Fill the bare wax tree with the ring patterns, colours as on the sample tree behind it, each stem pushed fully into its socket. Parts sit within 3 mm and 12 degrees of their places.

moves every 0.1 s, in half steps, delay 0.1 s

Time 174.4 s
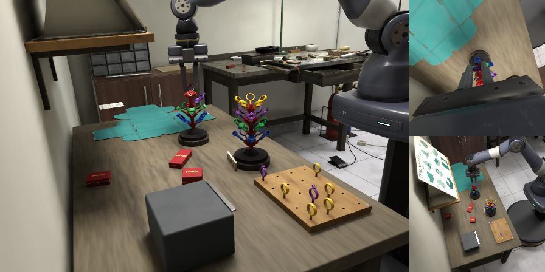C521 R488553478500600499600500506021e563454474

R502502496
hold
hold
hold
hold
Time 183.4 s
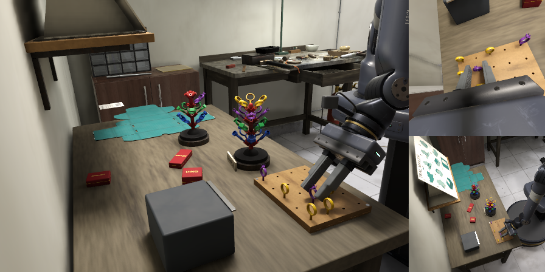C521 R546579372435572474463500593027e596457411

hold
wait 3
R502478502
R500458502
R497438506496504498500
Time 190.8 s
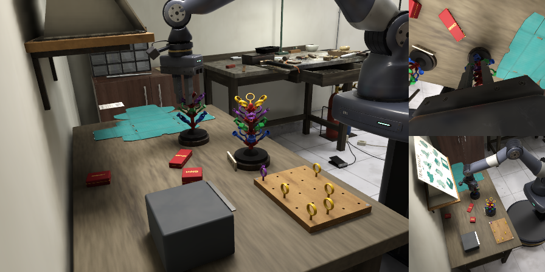C521 R484557459500600501416500553021e559459464

hold
hold
hold
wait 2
R499482494
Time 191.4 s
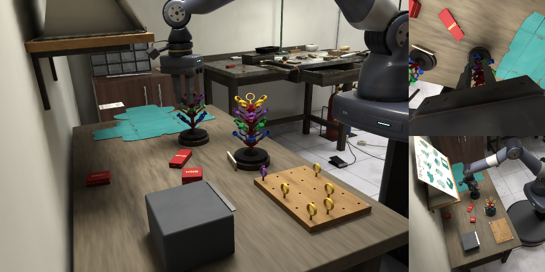C521 R484557459501600501416500553027e559459464

R497466488500498500500
R498456482502490502500
R503458474502474504500
R514466459501444506500
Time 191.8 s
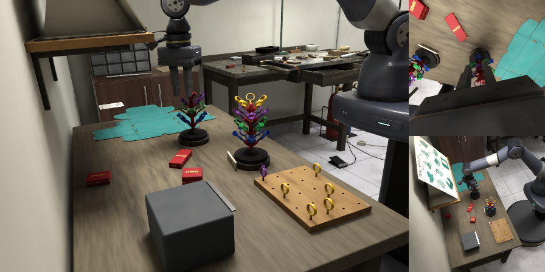C521 R484550456500600502413499548027e561457463

R525472448505418509500
R532478441507402513500
R536482441509398513500
R538484443513396511500
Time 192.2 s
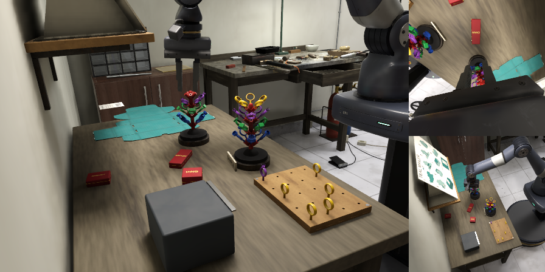C521 R489545444491600502401491488027e568451459

R536488443515396512500
R536490443517396512500
R535492447521398510500
R535494449523400510500
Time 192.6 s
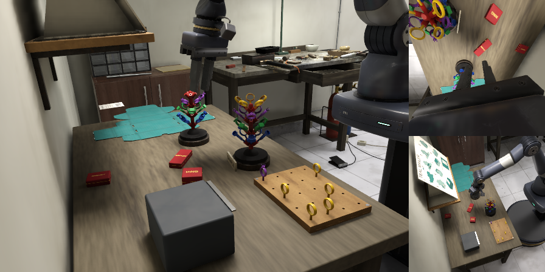C521 R497542432480598503440490421027e578444454

R533498449525398511500
R533500451527398511500
R531500451529400511500
R531502453533402511500
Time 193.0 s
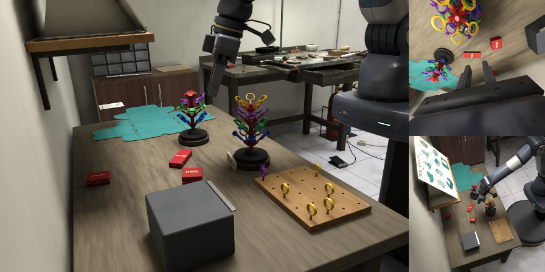C521 R504542421469595503512507401027e585440450

R531506453535404512500
R531508453537404512500
R531510455539402512500
R530512459541406514500
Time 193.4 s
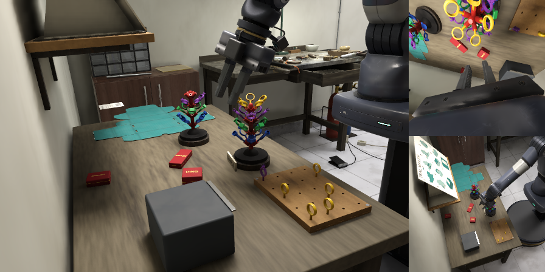C521 R510544410459591502572534440027e590439446

R530516459543406514500
R528518459545406514500
R528522463547408515500
R528526465549408517500
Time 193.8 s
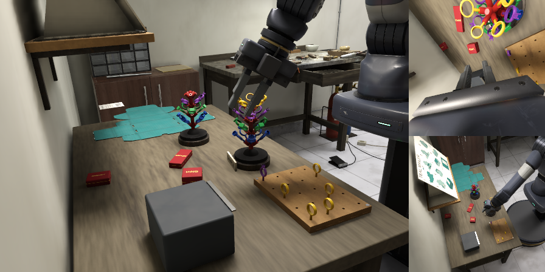C521 R517548401449586498585551515027e594439442

R525528468549412517500
R527532471550410519500
R526534476550412521500
R522536484548416521500
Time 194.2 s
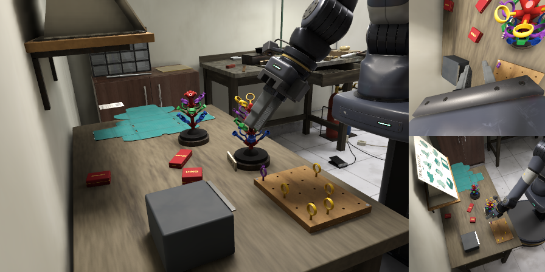C521 R523554394441580492545541579027e594440437

R517536492544424520500
R512534501536436520500
R509532509528444517500
R505532513525452515500
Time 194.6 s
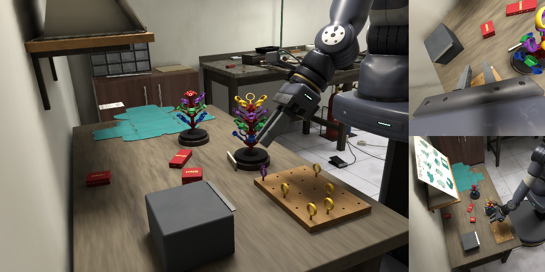C521 R526563392436575482491515598027e592443432

R503534514521460514500
R503534510513470511500
R501532506505482507500
R500522502
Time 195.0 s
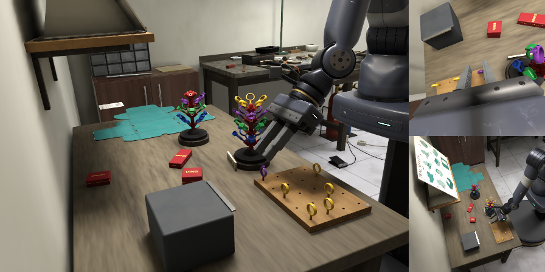C521 R527570395436572475465501594027e587448430

R500512502502498502500
R502504502
hold
hold
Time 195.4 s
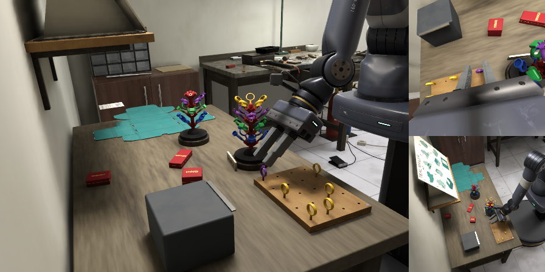C521 R527573395435572474463500593027e584450428

hold
hold
hold
R498498502
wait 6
R502506502
R502512502
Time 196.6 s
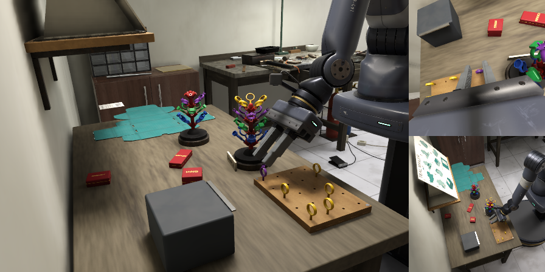C521 R527573395435572474463500593027e584450428

R502518502
R502522502
R502522502
R500516500
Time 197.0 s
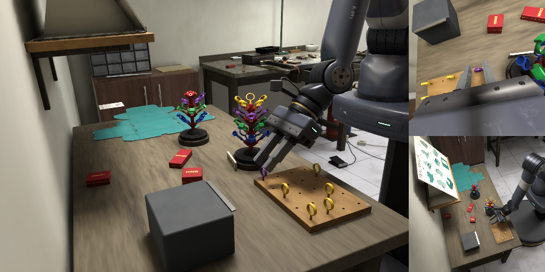C521 R527577395435572474463500593027e582453426

R500510502
R500504502
hold
hold
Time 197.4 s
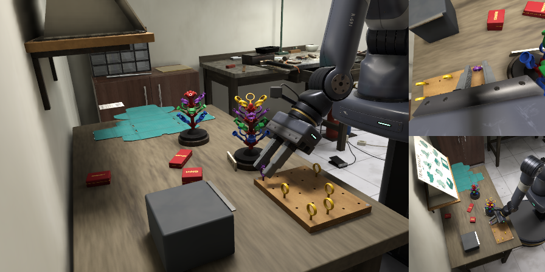C521 R527579395435572474463500593027e580455425

R502500502500500500493
hold
hold
R500498500
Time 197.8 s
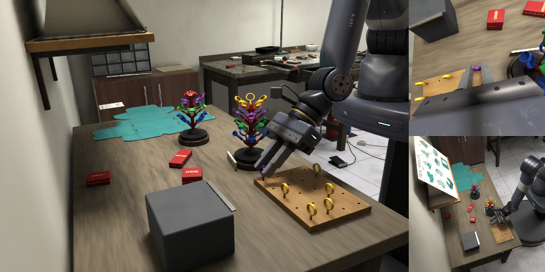C521 R527580395435572474463500593021e580455425

hold
hold
hold
R500480502
R500460502
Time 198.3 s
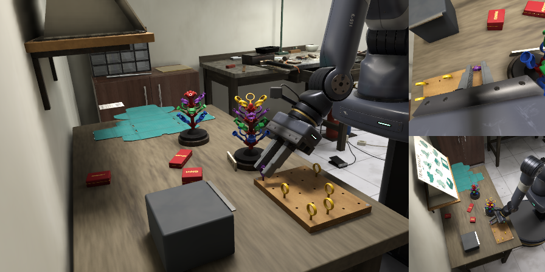C521 R527579395435572474463500593021e580455425

R500440504
R498430504502502500500
R487430507508504501500
R479438508512506501500
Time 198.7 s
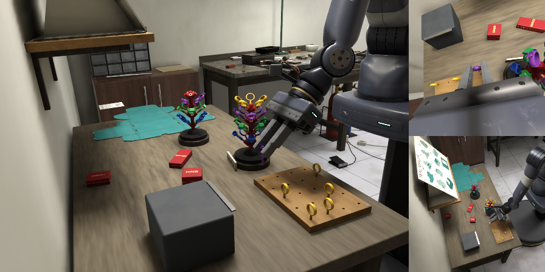C521 R526566395435572476464498593021e587447431

R473448511512506499500
R470450515510506497500
R463452525511508495500
R459454532511510495500
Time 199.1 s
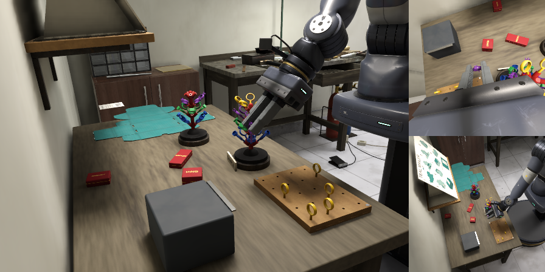C521 R520554398435574485468491594021e593441437

R454454540507510491500
R449456551505510486500
R439458566502514482500
R432462580500516478500
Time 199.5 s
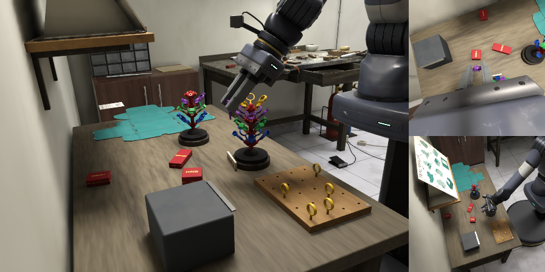C521 R508545407440580494475488596021e593438444

R430468594496518476500
R429474604495520473500
R431482608493522473500
R433490610491524471500
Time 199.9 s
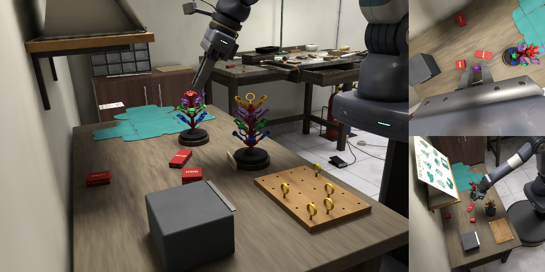C521 R493538428455590499488495599021e587439453

R434502616491526469500
R443512613493526467500
R453526612495528465500
R466538603495528467500
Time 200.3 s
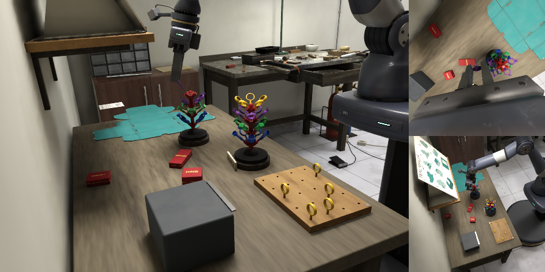C521 R479540452479598500507502600021e571448461

R484548583497524470500
R500550558498518476500
R511540529499510486500
R513530515501506492500
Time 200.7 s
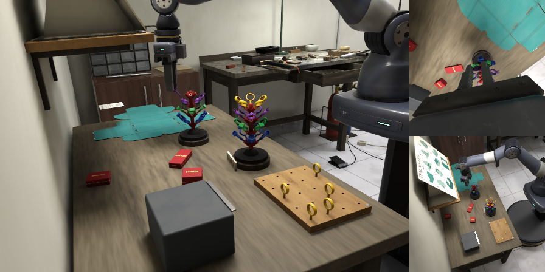C521 R476550468499600500523501597021e557462469

R512516505
R508508501
hold
hold
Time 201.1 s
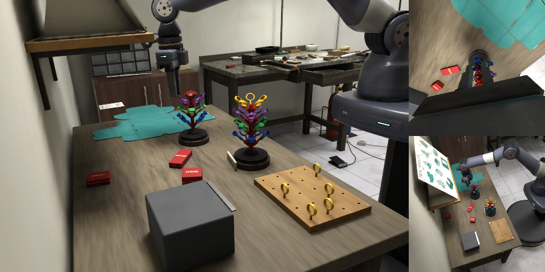C521 R477554469502600500525500597021e555464470

hold
hold
hold
R504498498
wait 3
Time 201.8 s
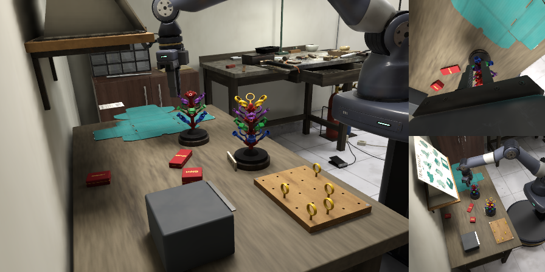C521 R478554469502600500525500597021e555463469

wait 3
R504500498
R506504497
R506504497
R506504499
R508502499
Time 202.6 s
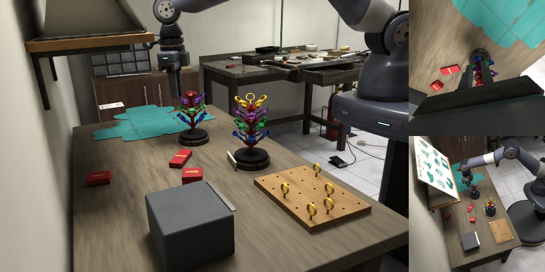C521 R478555468502600500525500597021e556463469

R508502499
hold
hold
hold
R504504500
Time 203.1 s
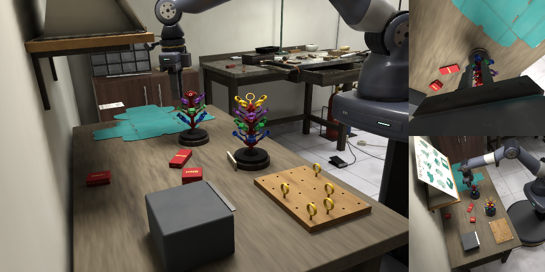C521 R479555468502600500525500597021e556462469

R508506501
R508506499
R508504499
R508504499
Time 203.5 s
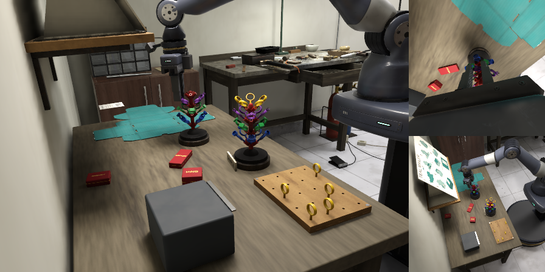C521 R480557468502600500525500597021e556462469

hold
hold
hold
R502500500500500500506
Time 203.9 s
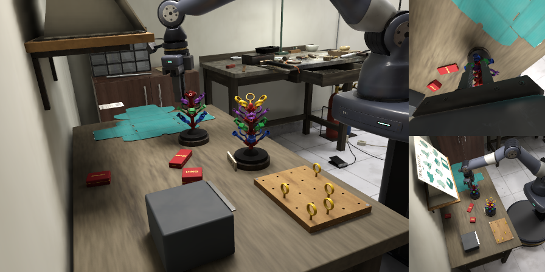C521 R481557468502600500525500597021e557462469

hold
hold
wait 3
R496482502
R492466503
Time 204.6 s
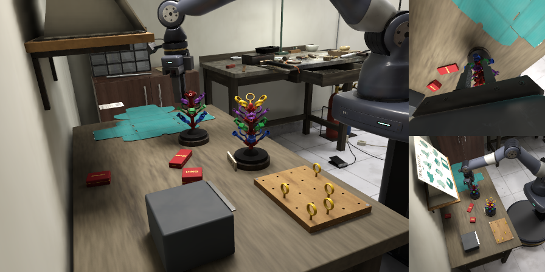C521 R481557468502600500525499597027e557462469

R494458501500498502500
R501456492500496504500
R527456473499490510500
R553460453498486516500
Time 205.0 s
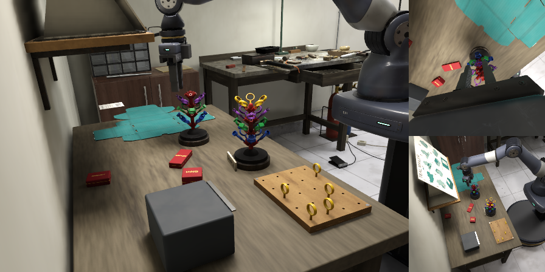C521 R480548466499600500523500597027e558460469

R574462439498482520500
R585466428498478522500
R592468421500474524500
R596472419502474524500
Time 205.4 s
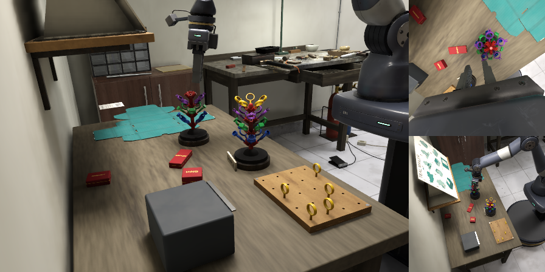C521 R496540452484599497507504600027e577443464

R599478417502474524500
R601484416501474526500
R599494415501476526500
R599502413501476526500
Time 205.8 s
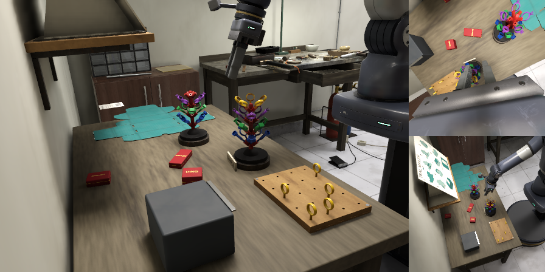C521 R518536434465593494487502599027e600432461

R591514417502478524500
R584524420502482524500
R571534431500486520500
R558538441496490516500
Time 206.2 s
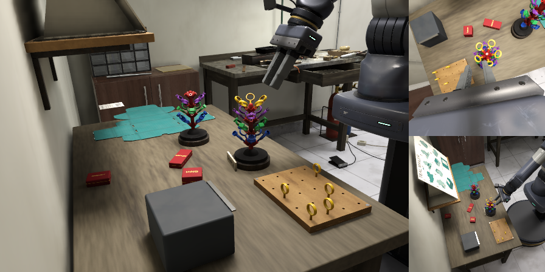C521 R537540416449585489472496596027e614429459

R543540454495492512500
R536540463495494512500
R532542465495496512500
R527546467495496510500
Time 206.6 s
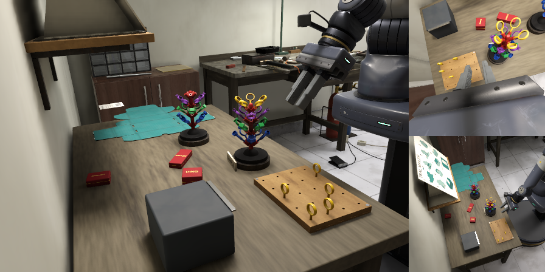C521 R547548407442580483467495594027e612430452

R527554469493496509500
R527560469491496509500
R525566468491496507500
R519564474491496507500
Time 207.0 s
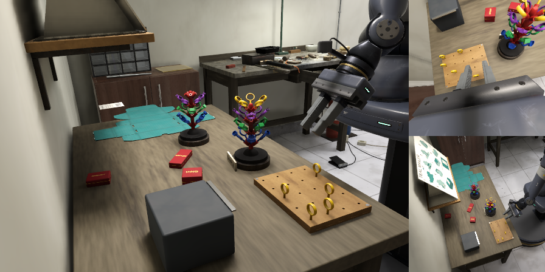C521 R553561399437575478464497593027e606436438

R514554483491498505500
R509538493
R502522498
R500512500
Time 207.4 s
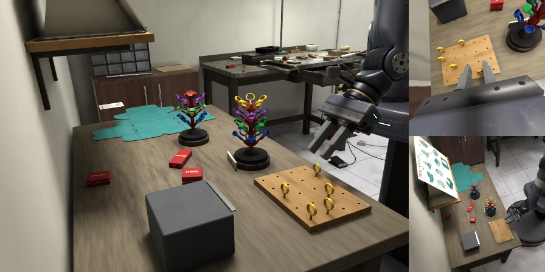C521 R556572396435572474463500593027e600445423

R500504502
hold
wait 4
R498500504
hold
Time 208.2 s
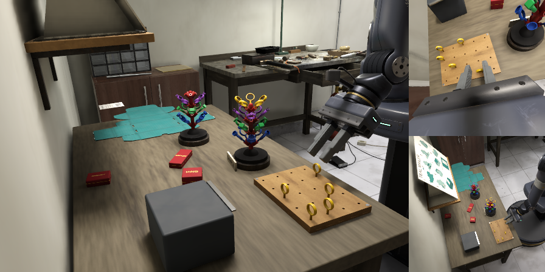C521 R556573396435572474463500593027e599447421

hold
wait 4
R500506502
R500512502
R500520502
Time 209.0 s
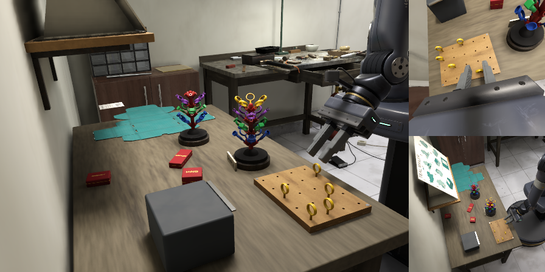C521 R555573396435572474463500593027e599447421

R500522502
R500520500
R500518502
R500510502
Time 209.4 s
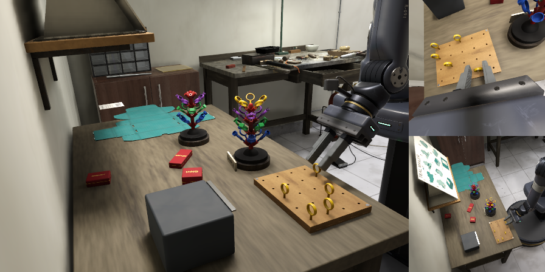C521 R555578396436572474463500593027e596451417

R500504502
hold
hold
R500500502500500500493
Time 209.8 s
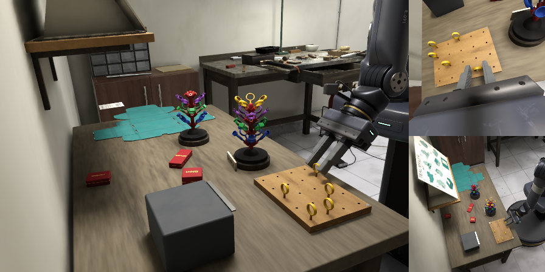C521 R555579396435572474463500593027e595453415

hold
hold
R502498502
hold
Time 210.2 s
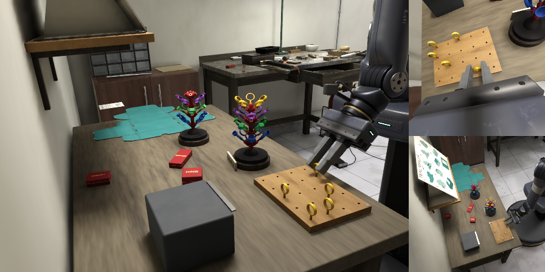C521 R555580396435572474463500593021e595453415

hold
hold
R500482502
R500460502
R495432506498502498500
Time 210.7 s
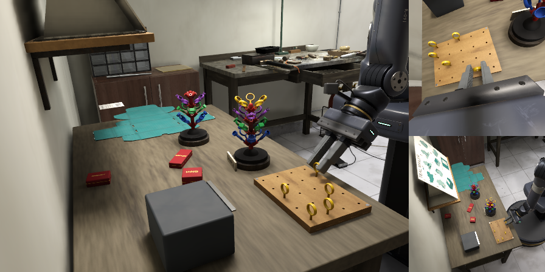C521 R555578396435572474463500593021e596451417

R489414509498506496500
R480412520499512492500
R471418527495518485500
R469432527493520485500
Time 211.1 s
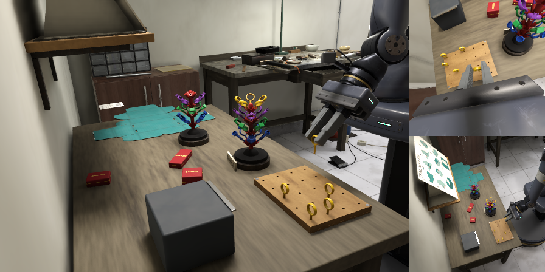C521 R553562398437574477468502595021e604438434

R469444525495518487500
R471454527497518488500
R471456529495518485500
R469458533493518485500
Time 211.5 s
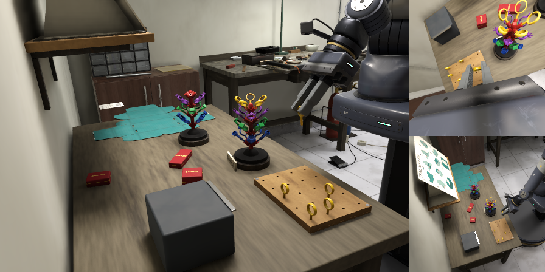C521 R546549404442579482482509598021e611431449

R462456538493520485500
R451454549494526481500
R440452562492530477500
R430458577489534473500
